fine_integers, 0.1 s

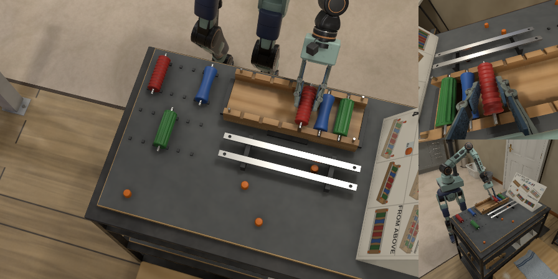R 451 374 99, 70 8 -71, 11 -99 1, 39. Camera 1131 452 1485, -32 -19 -93, -39 92 -6
45136,37434,9881,-28617,-1672,-11906,3871

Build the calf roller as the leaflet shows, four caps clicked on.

45134,37410,9365,-28605,-1673,-11915,1786
